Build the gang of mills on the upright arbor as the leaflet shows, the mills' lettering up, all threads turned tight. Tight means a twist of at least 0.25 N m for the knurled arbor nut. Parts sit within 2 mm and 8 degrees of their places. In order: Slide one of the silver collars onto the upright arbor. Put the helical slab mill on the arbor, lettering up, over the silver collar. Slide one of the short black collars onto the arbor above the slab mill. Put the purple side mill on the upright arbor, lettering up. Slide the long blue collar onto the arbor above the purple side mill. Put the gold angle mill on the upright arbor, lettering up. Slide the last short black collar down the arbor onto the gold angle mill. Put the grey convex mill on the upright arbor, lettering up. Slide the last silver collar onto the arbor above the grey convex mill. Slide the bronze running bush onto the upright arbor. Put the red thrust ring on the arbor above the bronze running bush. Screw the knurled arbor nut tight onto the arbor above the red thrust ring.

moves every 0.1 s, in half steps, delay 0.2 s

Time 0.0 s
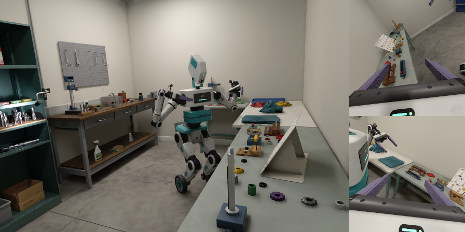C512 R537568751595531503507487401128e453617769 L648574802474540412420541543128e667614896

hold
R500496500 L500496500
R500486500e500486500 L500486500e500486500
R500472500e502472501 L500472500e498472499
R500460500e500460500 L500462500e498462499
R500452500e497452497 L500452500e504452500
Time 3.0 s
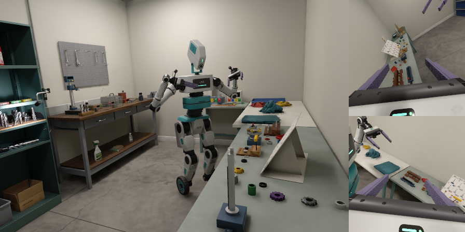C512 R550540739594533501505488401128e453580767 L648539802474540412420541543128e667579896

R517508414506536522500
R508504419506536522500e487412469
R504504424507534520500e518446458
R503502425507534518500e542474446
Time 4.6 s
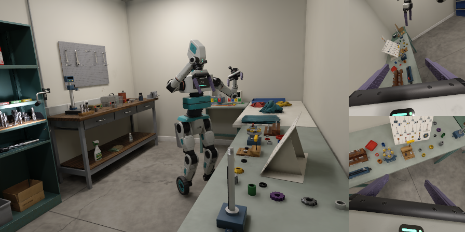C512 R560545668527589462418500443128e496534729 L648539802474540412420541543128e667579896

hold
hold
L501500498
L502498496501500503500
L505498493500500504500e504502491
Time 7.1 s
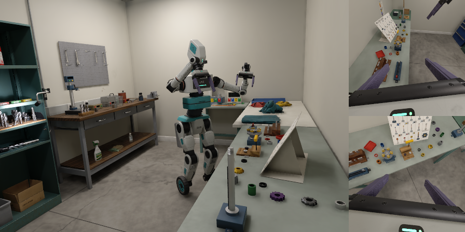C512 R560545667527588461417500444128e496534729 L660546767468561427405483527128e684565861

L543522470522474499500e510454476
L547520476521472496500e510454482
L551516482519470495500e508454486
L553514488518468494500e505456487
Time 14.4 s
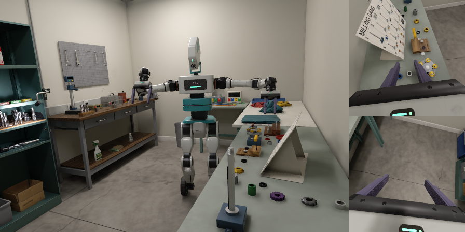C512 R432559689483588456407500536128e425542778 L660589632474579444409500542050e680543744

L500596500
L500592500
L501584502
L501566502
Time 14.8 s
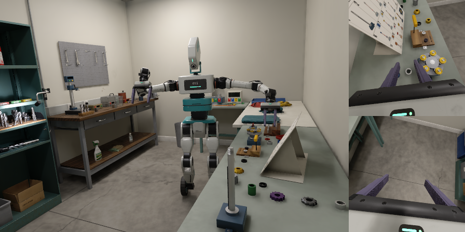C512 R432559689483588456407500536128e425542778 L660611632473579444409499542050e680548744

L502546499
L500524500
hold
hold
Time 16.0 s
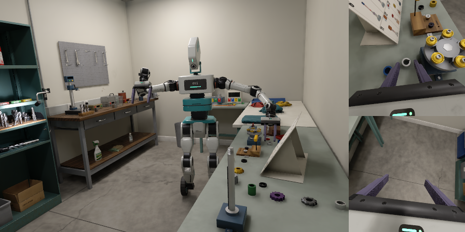C512 R432559689483588456407500536128e425542778 L660636632473579444409500542050e675558741

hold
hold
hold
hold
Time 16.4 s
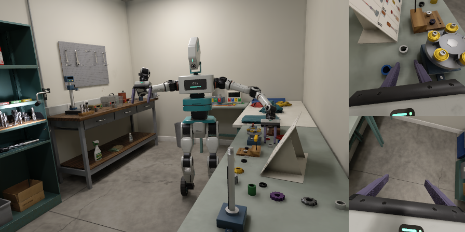C512 R432559689483588456407500536128e425542778 L660639632474579444409500542050e674560740

L500474500
L500444500500500500494
L500420500
L500406500
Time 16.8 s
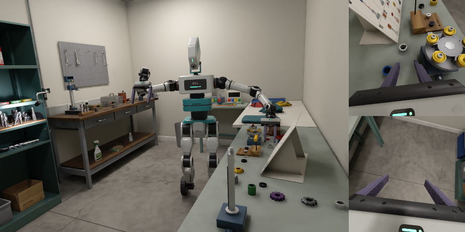C512 R432559689483588456407500536128e425542778 L660635632474579444409500542050e675559741

L500398500
L500396500
L500394500
L500396500
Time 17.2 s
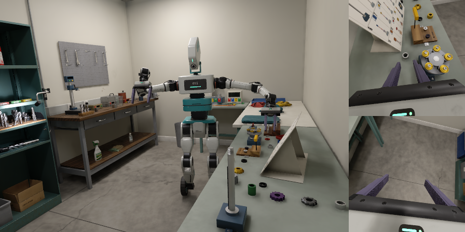C512 R432559689483588456407500536128e425542778 L660614632474579444409500542044e679550744

L500396500
L498396501e501474496
L500396500e497476490
L498396501500502500500e493478483
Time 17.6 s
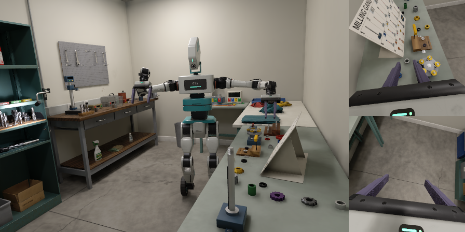C512 R432559689483588456407500536128e425542778 L660591632474579444409500542044e681544745

L485402505500508500500
L466412511500514500500
L436444524500528500500
L408476535500542500500
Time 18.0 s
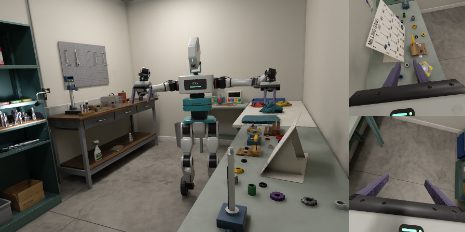C512 R432559689483588456407500536128e425542778 L658569633471579445411500546044e679539742

L395496541500548500500
L393500541500550500500
L394500543501550502500
L397500545501550502500
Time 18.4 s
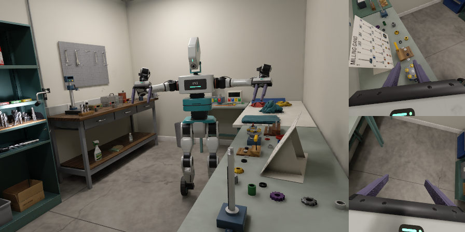C512 R432559689483588456407500536128e425542778 L638563641457579456429500571044e678539740

L402502543500548500500
L409500538500544500500
L426500531501534502500e480500475
L448500522501524502500e483498480
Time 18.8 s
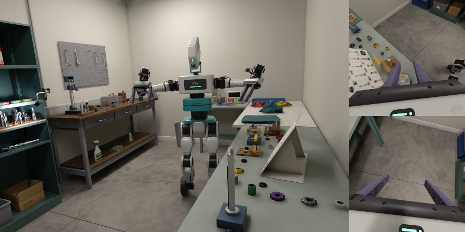C512 R432559689483588456407500536128e425542778 L616564650444579475460500592044e674540734

L474500512500514500500e490498488
hold
hold
hold
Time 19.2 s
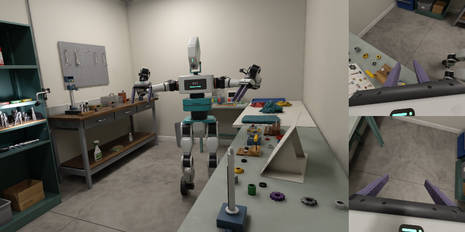C512 R432559689483588456407500536128e425542778 L606564654440579484475500597044e670540730

B500500501
L500500500 B506500505
B517500513
B530501522
L501504496 B542501531
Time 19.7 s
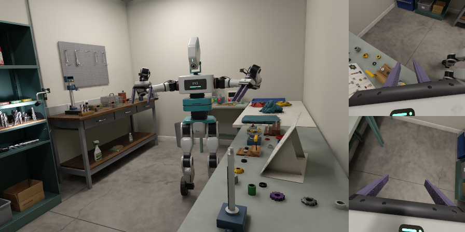C512 R432559688483588456406500535128e425542777 L607563654440579484474501597044e671540730

R503502495 B551502538
L502502500 B557502543
B561502546
B563502547
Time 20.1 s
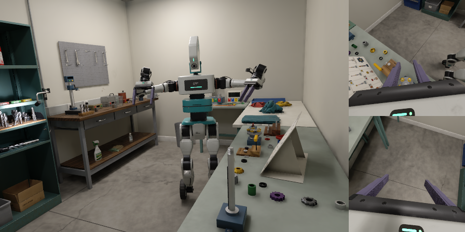C512 R440559661487588455404500527128e425542748 L618563643442579478466501594044e674540724

B562503546
L502500500 B558503544
B552502539
R500498502 B544501533
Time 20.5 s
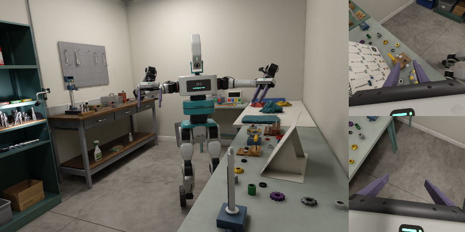C512 R458560618494588454401500513128e431542703 L636563626446579471453500588044e681540714

B534501526
L498498502 B522501517
R498498504 L498498502 B510500508
hold
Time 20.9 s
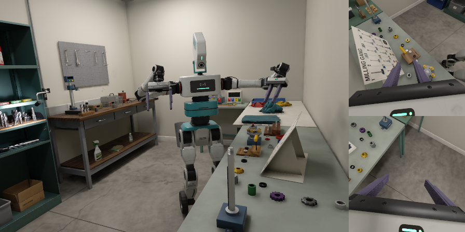C512 R475560589499589454400500502128e439542670 L652564615449579465444500583044e686540708

hold
hold
hold
hold
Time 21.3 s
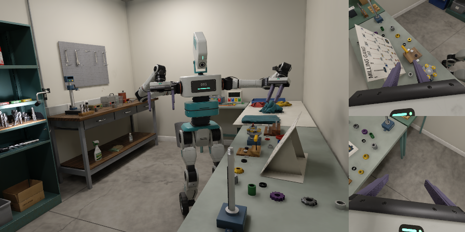C512 R477559586499588453400500501128e440542666 L654563614450579464443500582044e687540707

hold
L500524500
L500550500
L498572500
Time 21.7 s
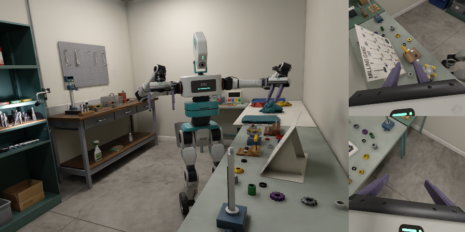C512 R477559586499588453400500501128e440542667 L654563614450579464443500582044e687540707

L498586500
L498594498
L498596498
L498598500
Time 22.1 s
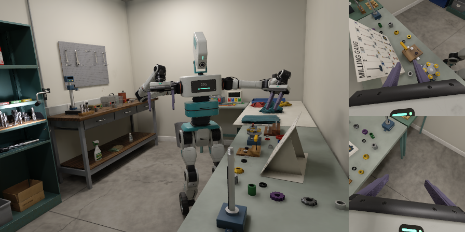C512 R478559586499588453400500501128e440542666 L653578614450579464443500582044e688545711

L498598500
L498596500
L498596500
L500592500
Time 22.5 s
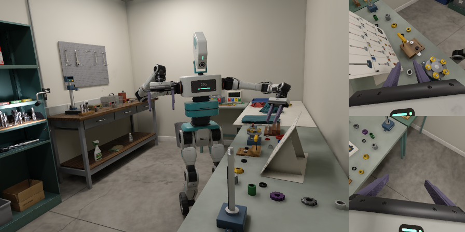C512 R478559586499588453400500501128e440542666 L653600614449579464443500582044e688551713

L498584500500502500500
L500566500
L500548500
L500524500
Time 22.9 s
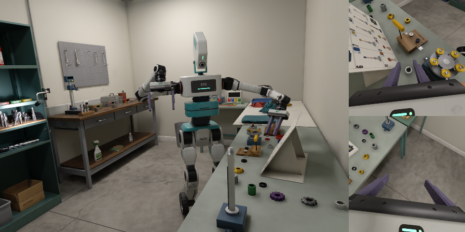C512 R478559586499588453400500501128e440542666 L653620614449578465443500582044e686557712

hold
hold
hold
hold
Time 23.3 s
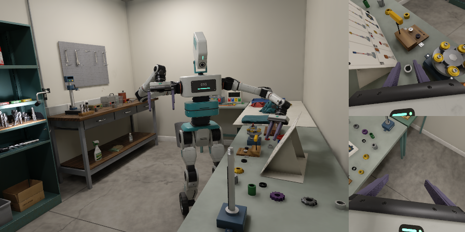C512 R478559586499588453400500501128e440542666 L652626614449579465443500582044e685560711

L500522500
L500544500
L500546500
L502536500
L500532500
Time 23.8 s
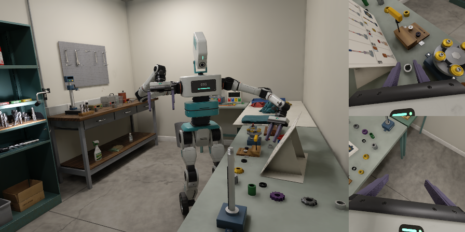C512 R478559586499588453400500501128e440542666 L652631614449579465444500583044e684562711

L498530500
L500518500
hold
hold
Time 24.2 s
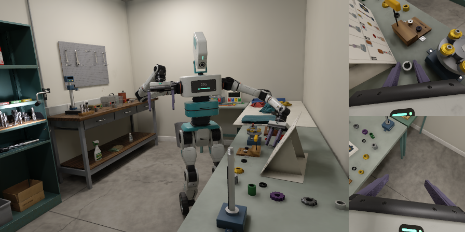C512 R478559586499588453400500501128e440542666 L653638614449578465443500582044e682565710

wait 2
L500500500500500500460
L500500500500500500460
L500500500500500500460
hold
L500500500500500500467
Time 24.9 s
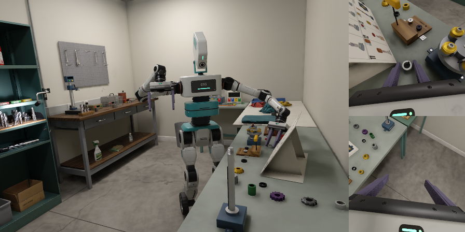C512 R478559586499588453400500501128e440542666 L653639614449579465443500582041e682565710

hold
L500484500
L500460500e512474505
L500432498
L498410496500502500500
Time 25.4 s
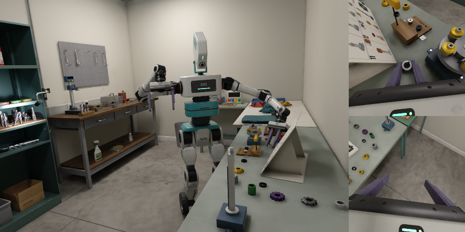C512 R478560585499588453400500501128e440542666 L652638614449579465443500582033e683565710

L496398496500504500500
L496392496500504500500
L498392494500504500500
L496394494
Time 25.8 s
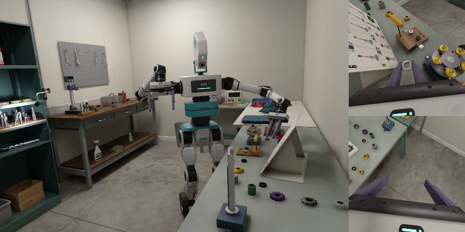C512 R478559586499588453400500501128e440542666 L652620613449579465444501583033e686557711

L496394494500504500500
L496394494500504500500
L496394494500504502500
L496392494500504502500
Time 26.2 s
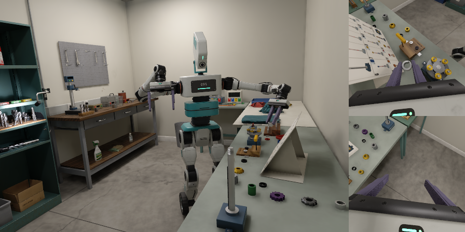C512 R478560586499588453400500501128e440542666 L652596612448579467446501584033e687550709

L494398492500504500500
L493406488500504500500
L489432477500504500500
L484470465
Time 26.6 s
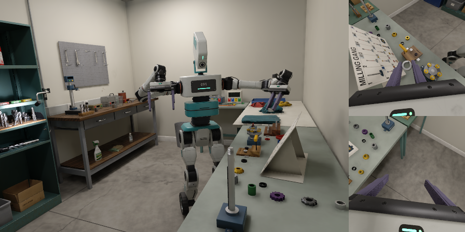C512 R478559586499588453400500501128e440542666 L651573610447579468449501586033e685543703

L486496467
L493502484500500500500
hold
hold
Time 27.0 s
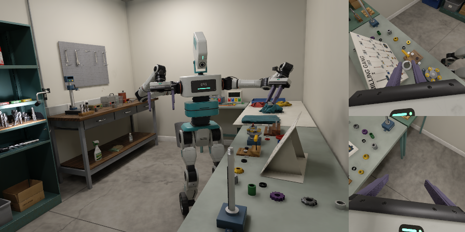C512 R478560585499588453400500501128e440542666 L648564604446579470451500587033e681540694

hold
B500500497
B503500489
B508500478
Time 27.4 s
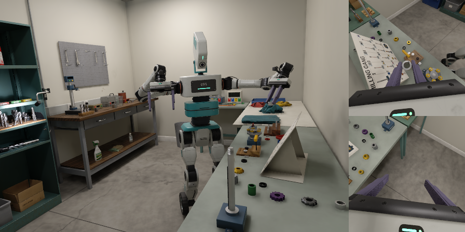C512 R478559586499588453400500501128e440542666 L648564604447579469451500587033e680540694

B512500467
R496502498 L496502496 B516499457
B519499447
B522499439
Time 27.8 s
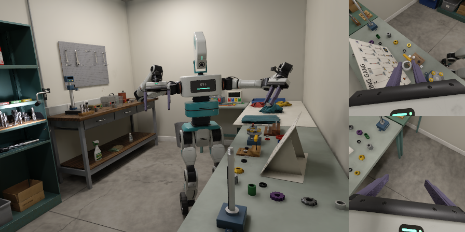C512 R469559588496588453400500507128e436542671 L640564596445579473456500590033e678540683

R498502500 L498500498 B524499433
B526498428
B527498425
B527498423
